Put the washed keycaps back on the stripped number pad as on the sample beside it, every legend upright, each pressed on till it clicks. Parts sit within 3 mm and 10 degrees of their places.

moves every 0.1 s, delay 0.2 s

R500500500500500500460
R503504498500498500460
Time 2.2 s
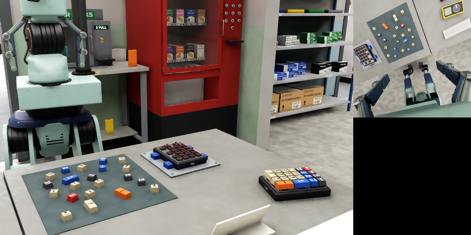C516 R424534467500600500409500459138e397434544

R506510495500494500460
R512519490500489500460
R517528486500484500460
R520535484500481500460
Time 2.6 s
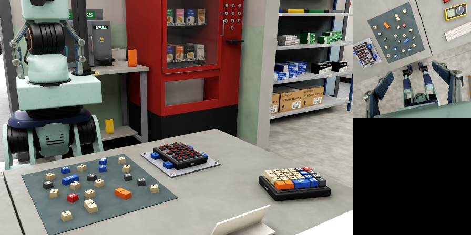C516 R426537465500600500412500453112e399434543

R521540483499479500460
R523544481499478500460
R524546481499478500461
R523547481499478499500
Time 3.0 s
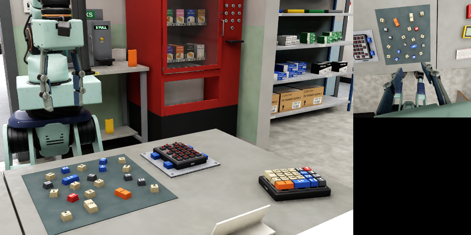C516 R435553458499600500429500429054e407439531

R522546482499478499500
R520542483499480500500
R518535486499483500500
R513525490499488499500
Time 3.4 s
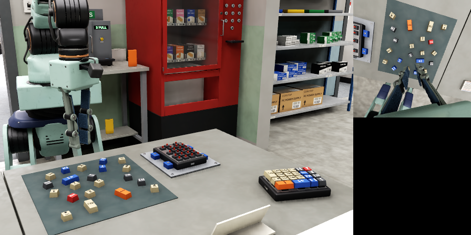C516 R446573450499600501456500410022e416449515

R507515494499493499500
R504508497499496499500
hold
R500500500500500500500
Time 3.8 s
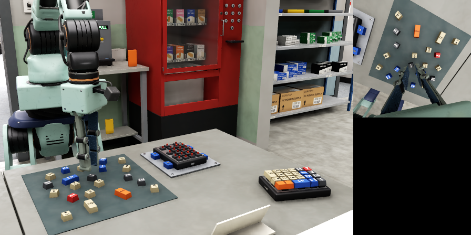C516 R451583446500600500471500404022e420457506

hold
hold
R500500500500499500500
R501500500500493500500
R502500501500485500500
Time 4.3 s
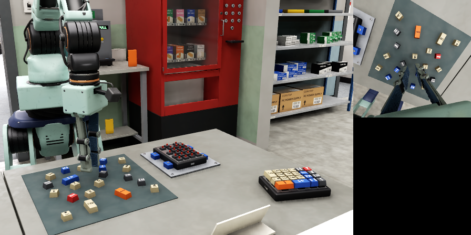C516 R451583446500600500472500404022e420457506

R503500503500476500500
R504500505500468500500
R504500505500463500500
R505501505500459500500
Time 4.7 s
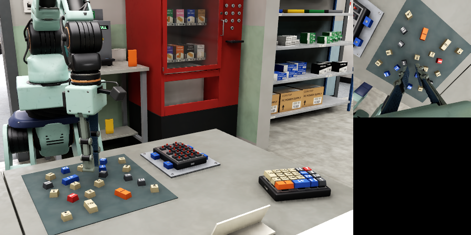C516 R452583447500600500494500400022e418457505

R506501505500459500500
R506502506501459500500
R505503506501458500500e495502495
R505504505500459500500e495502496
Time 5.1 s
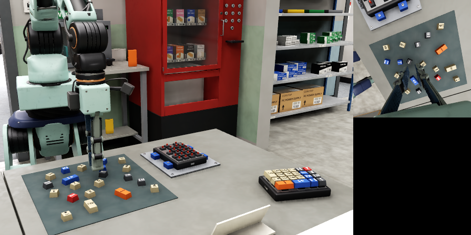C516 R454583449500600500551500414022e414457503

R504505504500465500500
R503504503500473500500
R502503502500481500500
R502502502500489500500
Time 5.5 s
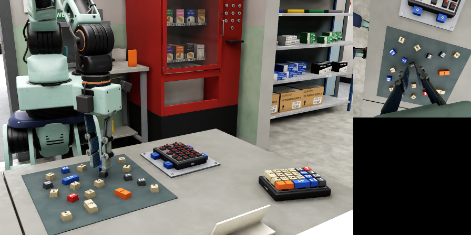C516 R456585451500600500591500458022e412458501

R501501501500495500500
hold
hold
hold
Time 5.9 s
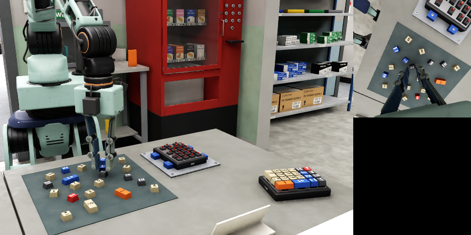C516 R457586452500600500597500477022e411459500

hold
R500503499500499500500
R500507499
R500508499
R500506500
R500503500
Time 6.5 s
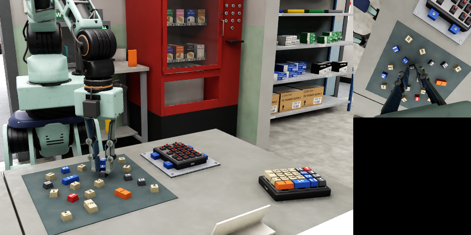C516 R457588452500600500598500478022e411460499

hold
hold
R500500500500500500489
hold
hold
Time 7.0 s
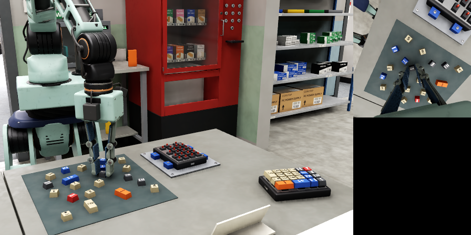C516 R457589452500600500598500478022e411461498

hold
hold
R500500500500500500495
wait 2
R500494500
R501488500500501500500
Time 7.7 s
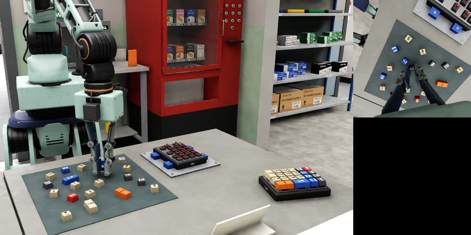C516 R457589452500600500598500478015e411461498

R505486501500507500500
R510487503500515500500
R518486505500525500500
R524484506500534500500
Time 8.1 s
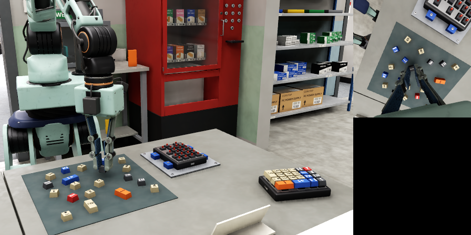C516 R457585452500600500597500476015e411459500

R527486507500539500500
R529489507500542500500
R530493508500544500500
R530498508499544500500
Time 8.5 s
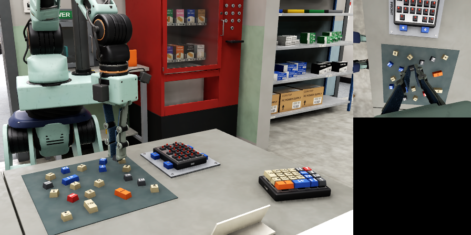C516 R467579455500600500573500432015e418457505

R530500507499544500500
R530500507500543499500
R530500508500543499500
R529501508500544500500
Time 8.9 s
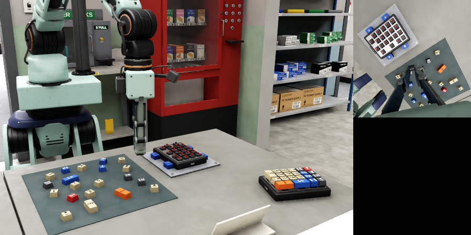C516 R480577458500600500515500401015e429459510

R529502508499544500500
R529502508499543499500
R525503507500536499500
R520503505500529499500
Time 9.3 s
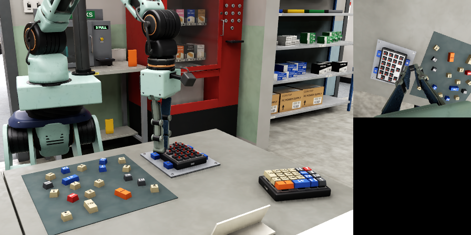C516 R493577462500600500451500413015e440463515

R513502503500520499500
R507501502500511500500
R503501501500505500500
hold
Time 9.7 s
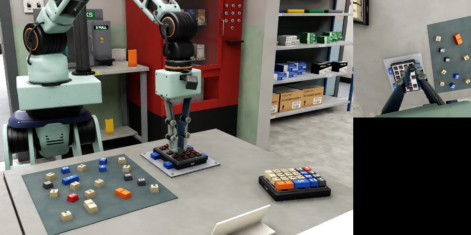C516 R502578464500600500418500443015e446467518

hold
hold
hold
R499503500500500500490
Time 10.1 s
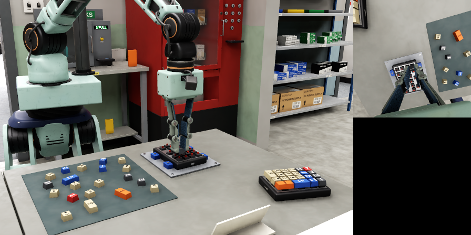C516 R502579464500600500415500447015e447467518

R498506500e504503502
R499508500e504503501
R500507500
R500506500
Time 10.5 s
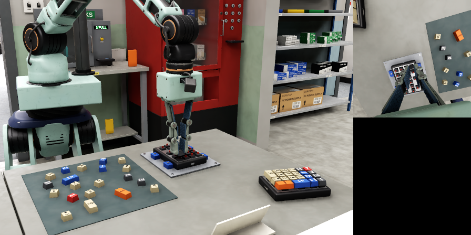C516 R502580464500600500415500447014e448468518

R500507500
R500507500
R500509500
hold
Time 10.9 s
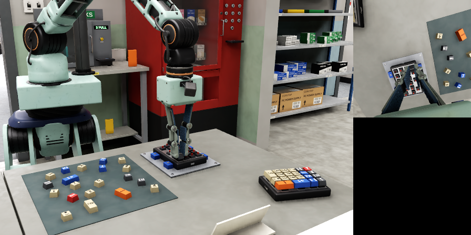C516 R502582464500600500415500447014e448469518

hold
R499504499
R499500499
R499499499
hold
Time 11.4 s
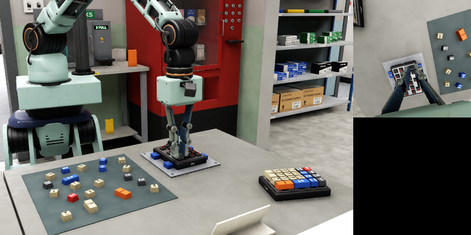C516 R502582465501600500415501447014e448469518

hold
R499499499500500500510
R499499499500500501507
hold
R501500501499500500500
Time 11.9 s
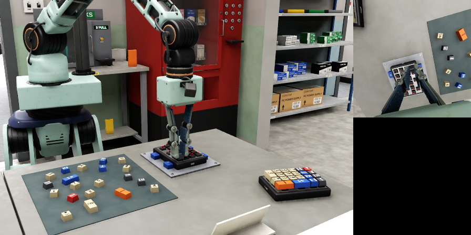C516 R502582464500600501415501447015e448469518

hold
hold
hold
R500493500
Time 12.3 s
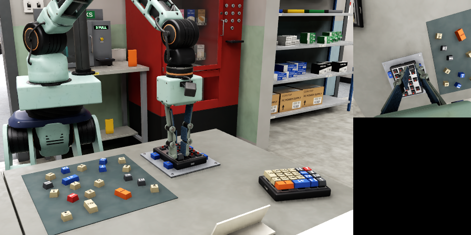C516 R502582464500600500415500447022e448469518

R499487499
R495489493500498500500
R488495485501496500500
R480498476501494500500
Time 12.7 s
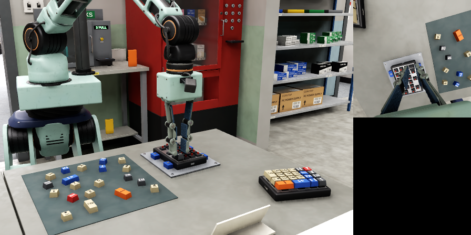C516 R502579464500600500415500447022e448467519

R473498468500492500500
R469498463500490500500
R467500461500489500500
R466504460500489500500
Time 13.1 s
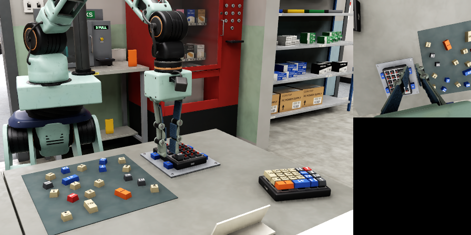C516 R494578454500600500420500440022e443467513

R468507461500490500500
R472513466500492500500
R477518473500493500500
R485516483499495500500
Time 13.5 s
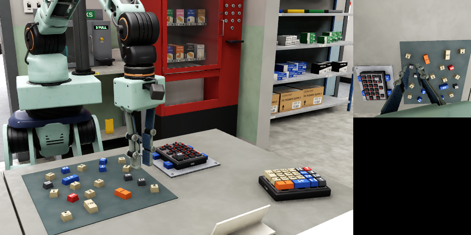C516 R480579437500600500431501428022e436471502

R491511490499497500500
R496505495
hold
hold
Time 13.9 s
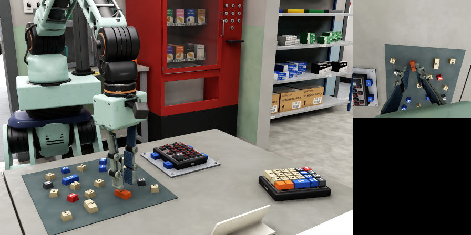C516 R472585428500600501437501422022e433477496

hold
hold
R500504501
R500507501
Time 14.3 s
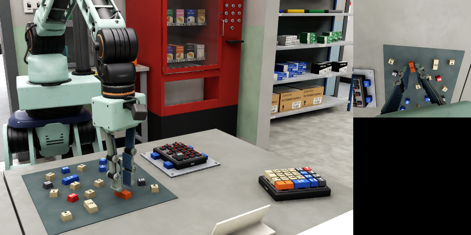C516 R472586428500600500437500422022e433477496

R500507501
R500506500
R500504500
R500502500
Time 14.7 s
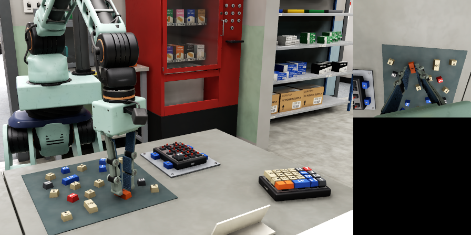C516 R472588428500600500437500422022e433478495

hold
R500500500500500500489
hold
hold
hold
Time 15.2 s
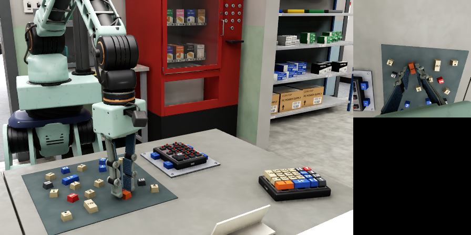C516 R472589428500600500437500422021e433478495

hold
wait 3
R500494500
R500488501500499500500
R501486505500492501500
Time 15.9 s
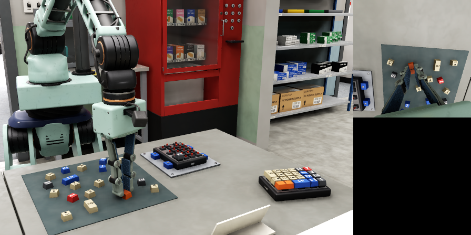C516 R472589428500600500437500422015e433478495

R504487511500484501500
R507485518500474500500
R509483524501465500500
R509485528501459500500
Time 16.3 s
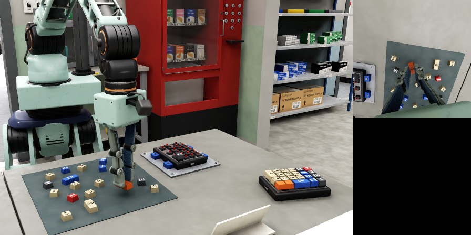C516 R473584430500600500447500415015e432474497

R510491530501457501500
R511495531501455501500
R511498531501455500500
R510500530501456500500e495489509
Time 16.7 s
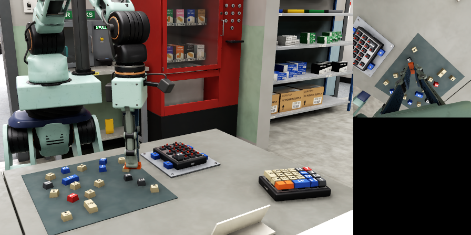C516 R477577442500600500504500400015e429466502

R511501530501455500500
R512500531501454500500
R511500530501455500500
R511500531501455499500
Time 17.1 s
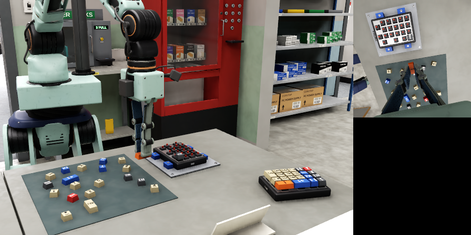C516 R482577456500600500567500426015e427461506

R511501531501455499500
R510502530500456500500
R511503529500457500500
R509503526501462500500
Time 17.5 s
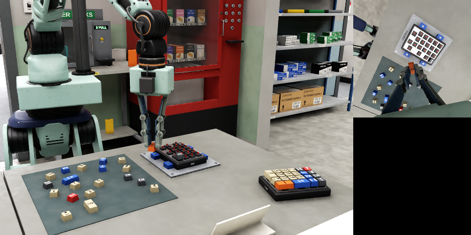C516 R486577469500600500599500486015e424458507

R507503521501470500500
R505502513501480500500
R503502508501488500500
R501501504500495499500
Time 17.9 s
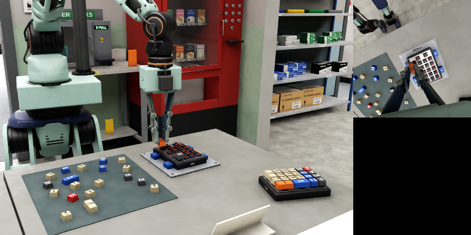C516 R490578480500600500591500542015e424458507

hold
R500500500500500500500
hold
hold
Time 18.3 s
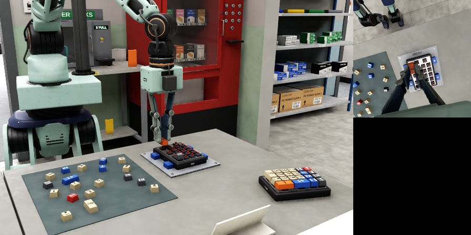C516 R491579483501600500585500552015e423458507

hold
R501503499500499500490
R501506498
R501507499
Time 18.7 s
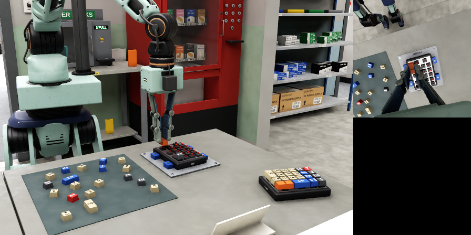C516 R491579483500600500585500552015e424458507

R500506500
R500506500
R500506500499500500500
R500509500
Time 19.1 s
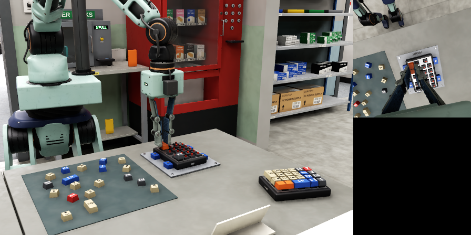C516 R491582482500600501585500553014e425460506

R500511500
hold
hold
R500506499
R500502499
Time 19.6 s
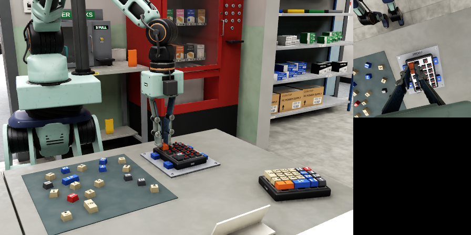C516 R491582483500600500585500553014e425460506

hold
hold
R500500500
hold
hold
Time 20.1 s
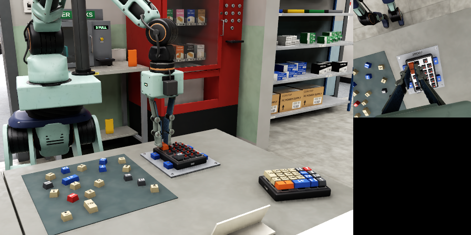C516 R491582482500600500585500553014e425460506

hold
R500500500500500500510
R500500500500500500508
hold
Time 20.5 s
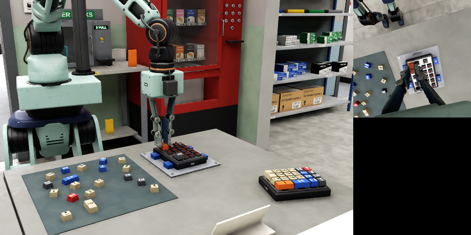C516 R491582482500600500585500553014e425460506

hold
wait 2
R500494500
R499488498
R495490491500504500500
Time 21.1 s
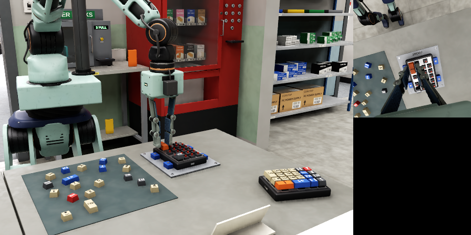C516 R491582482500600500585500553022e425460506

R490496482501510500500
R483498470501516500500
R478498461500521500500
R475498456500525500500
